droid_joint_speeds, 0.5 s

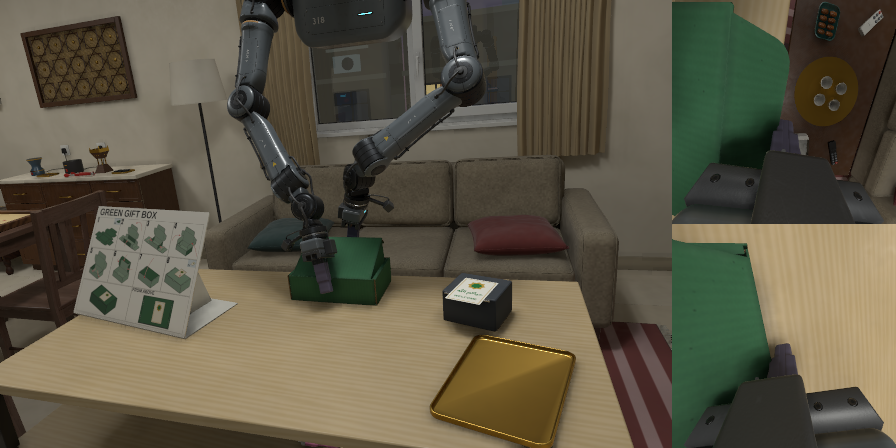R joints 28 9 -82 48 -11 -26 2, 431 -8 51, 34 25 -90, 94 -3 35, 0. L joints 31 18 -95 77 -43 -31 39, 218 4 91, -14 -22 -96, -99 3 14, 0. Torso joints 748. Base. Camera 1464 399 545, -90 -32 -29, -30 95 -10

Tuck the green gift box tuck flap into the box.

[0.00, -0.02, 0.00, -0.04, 0.00, 0.02, 0.00, 1.00, 0.01, -0.02, -0.08, 0.01, 0.16, -0.20, -0.07, 1.00, 0.000, 0.000, 0.000, 0.000]
